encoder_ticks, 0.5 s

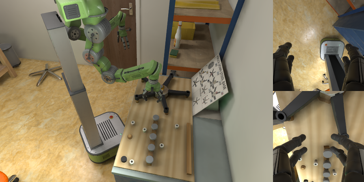R joints 47 -21 43 97 106 165 98, 300 -430 137, 1 1 -100, 76 -65 0, 61, tips 19 -38 147, 18 38 146, -18 38 146, -18 -39 146. L joints 13 -33 79 63 124 142 -158, 427 275 163, 0 0 -100, 0 -100 0, 126, tips 18 74 147, 18 -74 147, -18 -74 147, -18 74 147. Torso joints 839. Base. Camera -169 -1098 991, 33 64 -70, 88 -48 -2
2587,1806,2533,3154,3249,3927,3163,61,19,-38,147,18,38,146,-18,38,146,-18,-39,146,2192,1675,2952,2769,3462,3668,246,126,18,74,147,18,-74,147,-18,-74,147,-18,74,147,839,0,0,2048

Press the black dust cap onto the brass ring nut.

2873,1823,2536,3128,3252,3911,3096,62,19,-39,147,18,39,146,-18,39,146,-18,-39,146,2192,1675,2952,2769,3462,3667,247,126,18,74,147,18,-74,147,-18,-74,147,-18,74,147,839,0,0,2048
